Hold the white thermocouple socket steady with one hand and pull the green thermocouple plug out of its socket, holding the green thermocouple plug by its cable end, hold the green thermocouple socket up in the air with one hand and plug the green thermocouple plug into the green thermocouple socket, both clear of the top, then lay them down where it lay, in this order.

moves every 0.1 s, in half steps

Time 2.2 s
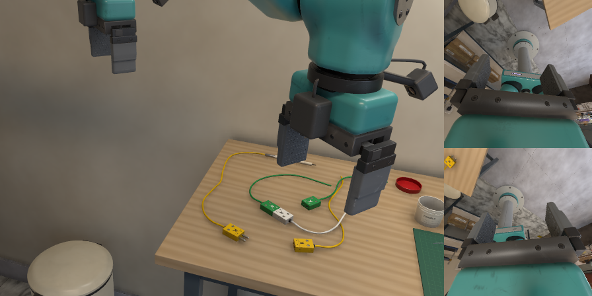C527 R534561352499600500555500417094 L458557436501600500556500417094

R500500500500500500460 L500500500500500500460
R501504506500496500460 L506506501500504498460
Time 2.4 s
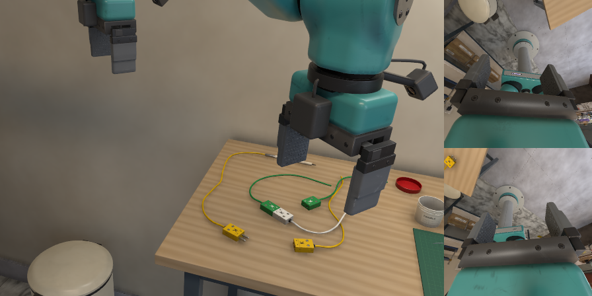C527 R534561352499600500555500417094 L458557436501600500556500417094

R504512516502490498460 L516514502502508498460
R508526533502480496466 L531526505504514496465
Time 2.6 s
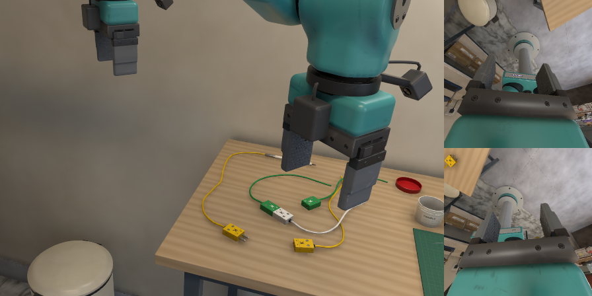C527 R535563355500600501560500420071 L460559436502600501552500415072

R509538547504470496500 L547540507505524489500
R512544555506466495500 L553546510507528487500
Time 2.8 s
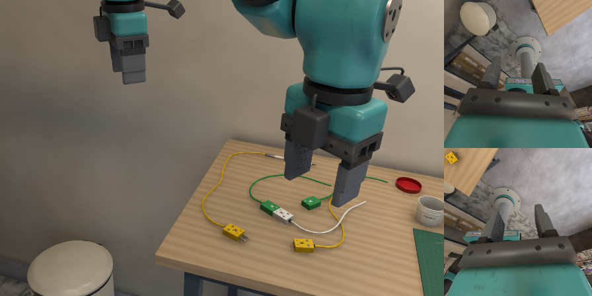C527 R536568360502600502570500428053 L466564437506600503543500410054

R513542557506466495500 L555548510507528487500
R513542561506464495500 L556548512505528487500
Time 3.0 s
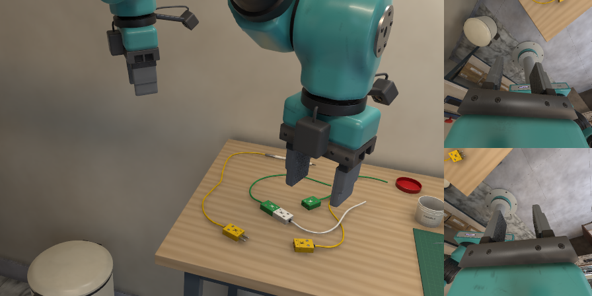C527 R537572365503600504576500435051 L471568438510599504536500407051

R515542561506464495500 L558546512503528488500
R515542557506466495500 L557544510503528488500
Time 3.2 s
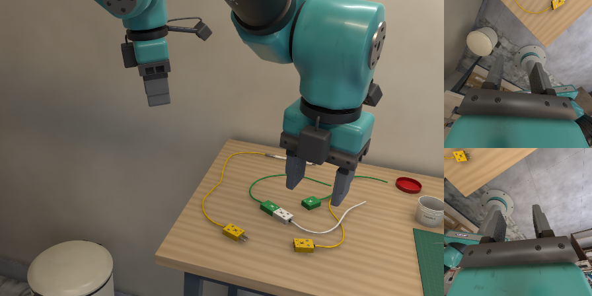C527 R539577374504600507586500450051 L479574440516599503523500403051

R513542559506464495500 L557548510502528486500
R513542559508464497500 L557548510502528486500
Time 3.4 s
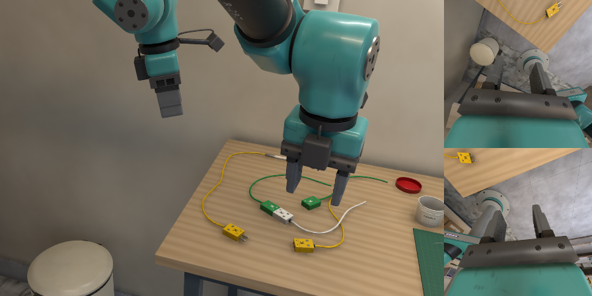C527 R540582380504599510593500462051 L485579441521598502512500401051

R515542559508466497500 L558546512502528486500
R515542557506466497500 L557544510500528486500
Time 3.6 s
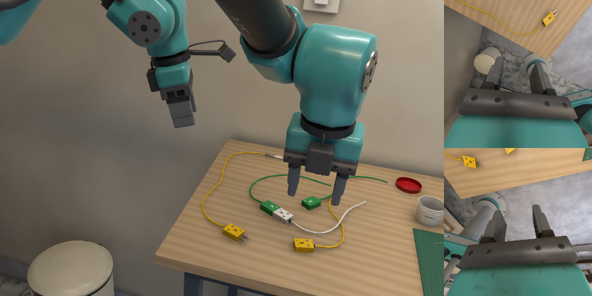C527 R541586385503599512596500471051 L490583442525597501504500400051

R513542561508464499500 L557546510498528486500
R513542559508464499500 L557546510498528486500
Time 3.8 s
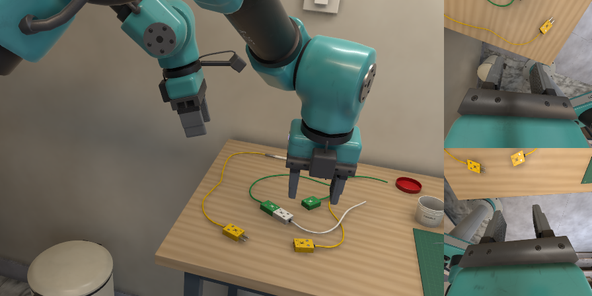C527 R543592393501599516599501489051 L498589443531595497490500400051

R513544559508464499500 L557546510498528486500
R513542559508466499500 L555546508498528486500
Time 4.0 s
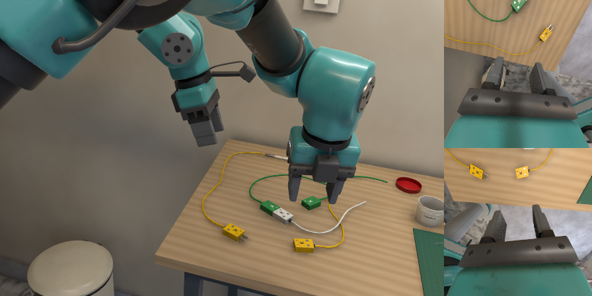C527 R544596400499598519600500502051 L504594444535593493479500402051

R513544559506466499500 L555546506496528486500
R508542555506464499500 L553546506494528487500
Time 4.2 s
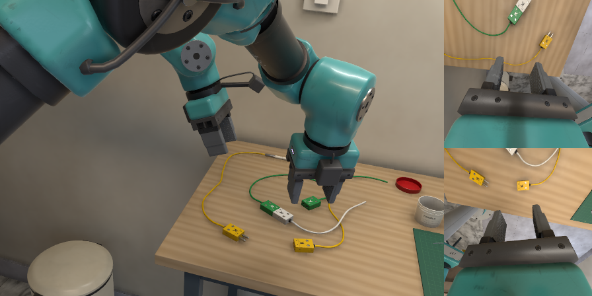C527 R545601406497598521599500516051 L510599445539591487469500405051

R508544555508464501500 L555546506494528487500
R509546557508464503500 L555548504495530489500
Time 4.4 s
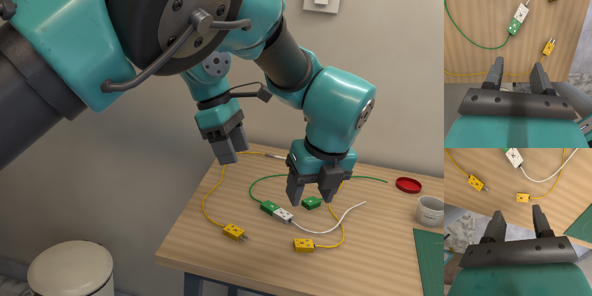C527 R546606413493597523596500530051 L517605445541589481459500409051

R506546556506466503500 L553548502495530489500
R504546556506466501500 L550550500495528489500
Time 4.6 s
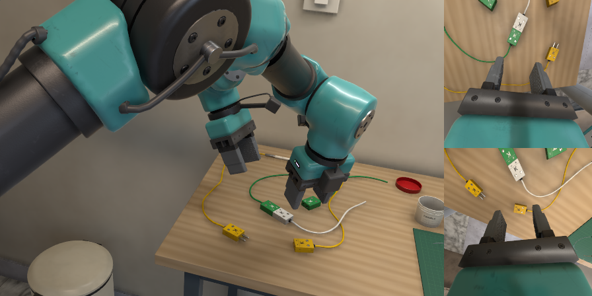C527 R547611419489596524591500542051 L522610446542587475449500414051

R502548554506464501500 L550550496493528489500
R498552551506464503500 L548554495491528489500
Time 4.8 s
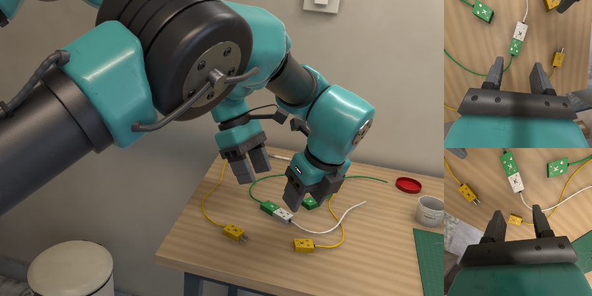C527 R547617425484596524584500554051 L528616445543584468440500420051

R493554547506466503500 L543554491491528489500
R490544537504472504500 L535544488493522491500
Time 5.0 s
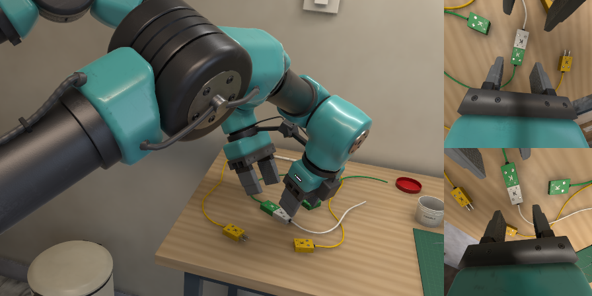C527 R546623430480595524576500564051 L533622444542582460432500427051

R490528521502482502500 L519528490495514494500
R495514509502492502500 L507514493
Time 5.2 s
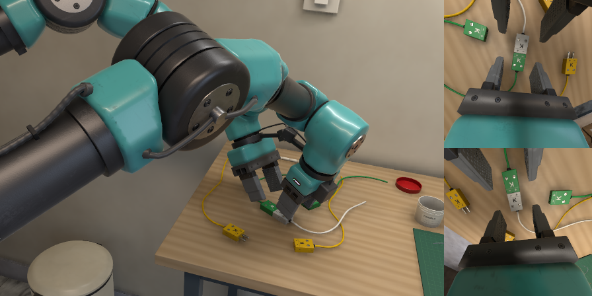C527 R545625431478595524573500569051 L534624443542580458429500430051

R498508502502496502500 L502508498500502498500
L502500500500502498500
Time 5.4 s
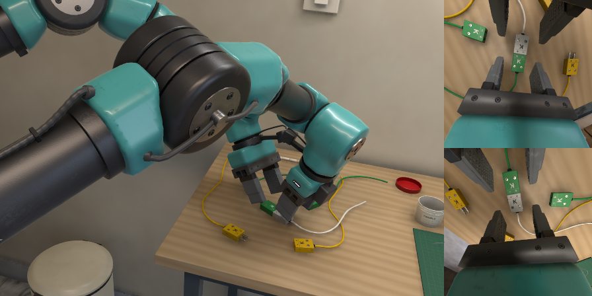C527 R545626432477594524572500569051 L534625443542580457428501430051

R500500502
hold
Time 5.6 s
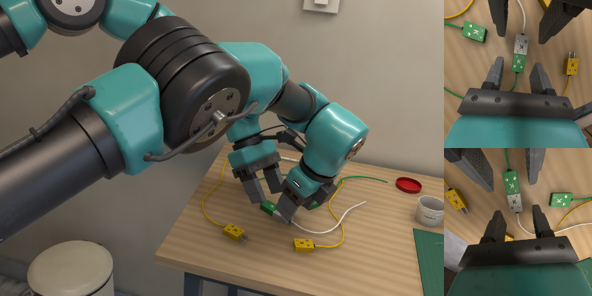C527 R545626432477594524572500569051 L534625443542580457428500431051

R498500500 L500502500
hold
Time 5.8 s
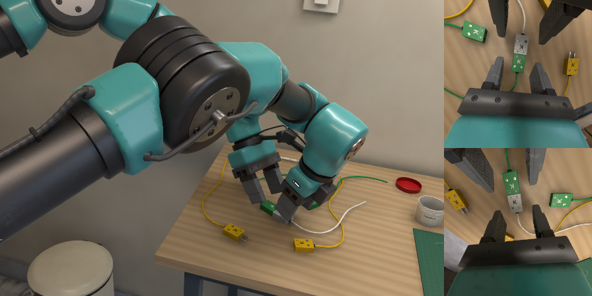C527 R545626432477594524572500569051 L534625443542580457428500431051

R500500500
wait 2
R496506502500500500486 L502502498500500500486
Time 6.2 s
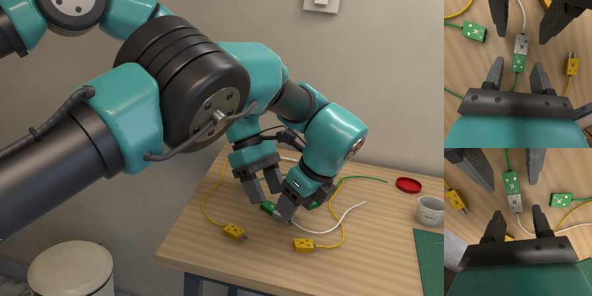C527 R545626432477594524572500569051 L534625443542580457428500431051

R494510505 L503506494
R493516505 L503510494
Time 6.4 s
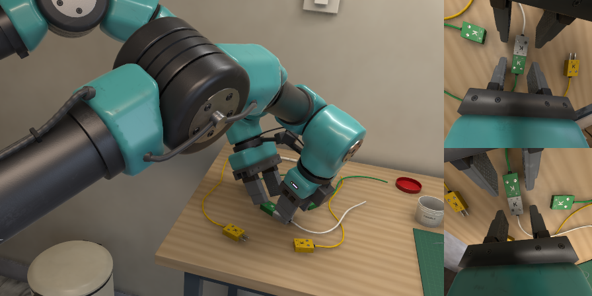C527 R544627432477594524572500569042 L535625442542580457428500431040

R491520505 L503510494
R493520505 L504512496
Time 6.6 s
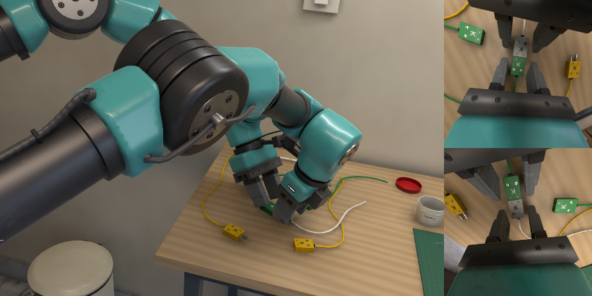C527 R543630433477594524572500569037 L535627441542580457428500431037

R496518502 L502512496
R498516500 L500508500
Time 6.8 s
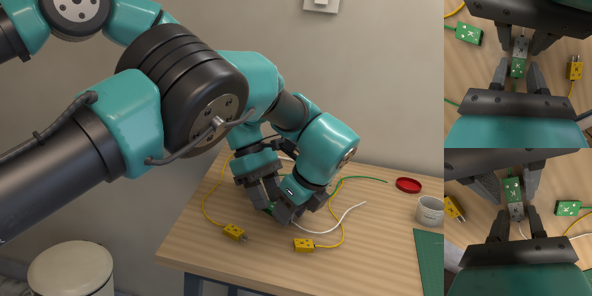C527 R543631433477594524572500569037 L535628441542580457428500431037

R500510500 L500504500
R500504500
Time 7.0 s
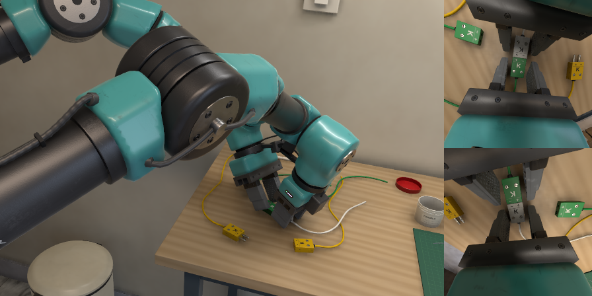C527 R543632433477594524572500569037 L535628441542580457428500431037

R500502500 L500502500
hold
R500500500500502500476 L500500500500500500476
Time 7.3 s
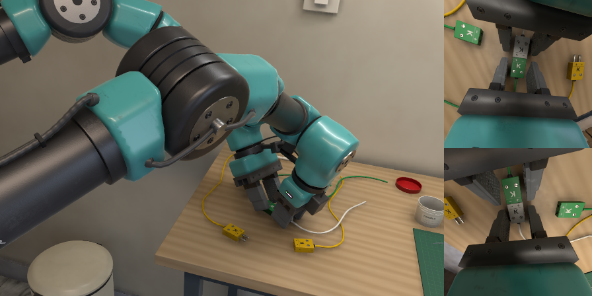C527 R543633433477594524572500569037 L536629441542580457428500431037

R500500500
hold
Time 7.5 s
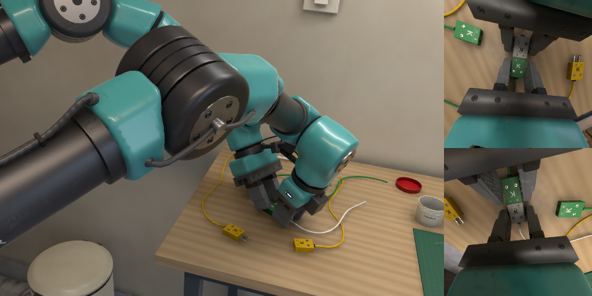C527 R542632433477594524573500569027 L536629441542580457428500431025

hold
hold
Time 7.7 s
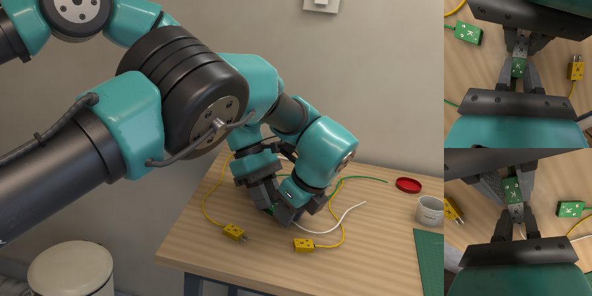C527 R542633433477594524573500569024 L536629441542580457428500430024

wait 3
L498500502
L495500507500500502500
L491500511
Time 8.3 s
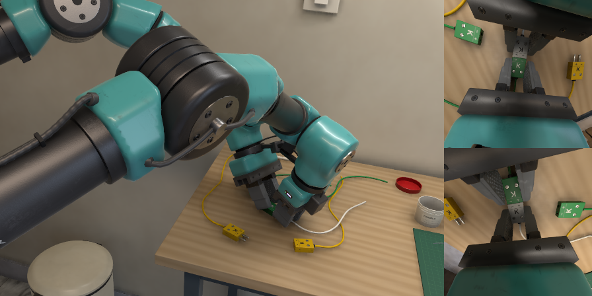C527 R542633433477594524573500569024 L535629441542580457428500431024

L487500514502500502500
L484500516
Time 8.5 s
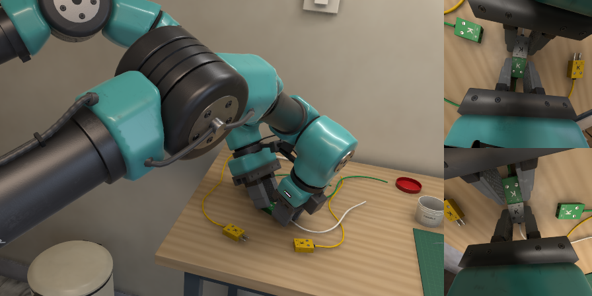C527 R542632434477594525573500569024 L535629442542580457428500430024

R506500495498500498500 L484500518
L484500520500502500500
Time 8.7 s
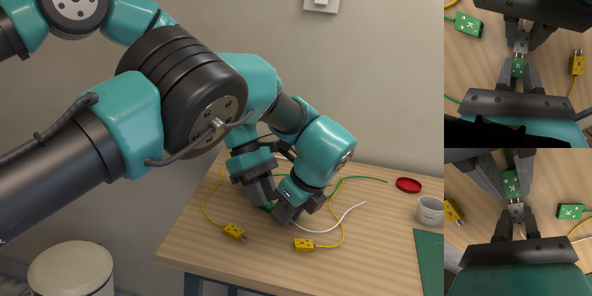C527 R542633433477594524572500569024 L533629444542580457428500430024

L487500514
L491500509
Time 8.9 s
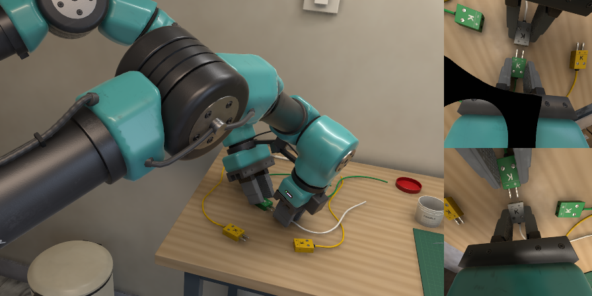C527 R543632433478594524573500569024 L532629445542580457428500431024

R500500500500500500510 L493500507
R500500500500500500509
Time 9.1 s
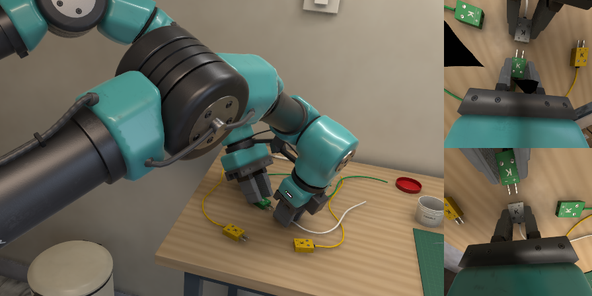C527 R543632433478594524573500569027 L531629446542580457428500431024

L498500502
hold
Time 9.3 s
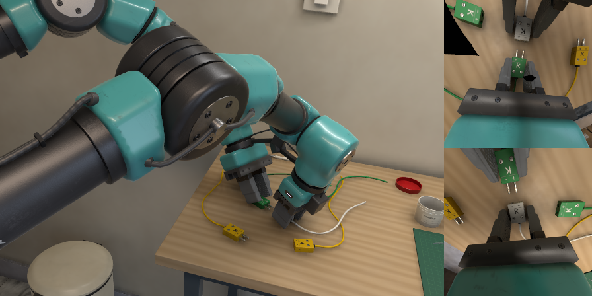C527 R543632433478595524573500569033 L530629447542580457428500431024

L500500500
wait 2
R500492500 L500490502
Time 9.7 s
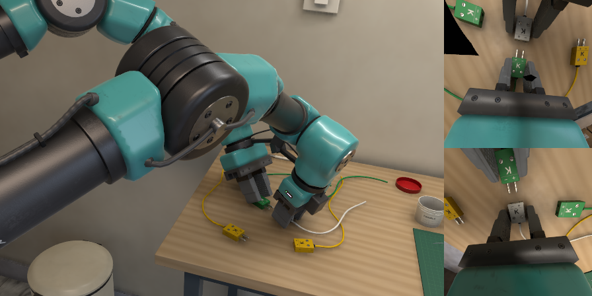C527 R543632433478595524573500569033 L531629446542580457428500431024

R500484500 L501476506500504500500
R500476500 L502458518500508500500
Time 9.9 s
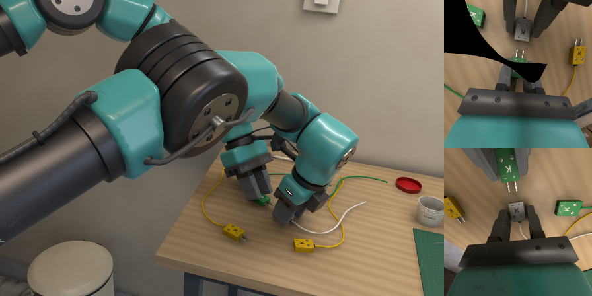C527 R543631433478595524573500569033 L531626447541580456427500432024

R500472500500498500517 L503450528500510500500
R502476504498488498500 L505452540500510500500
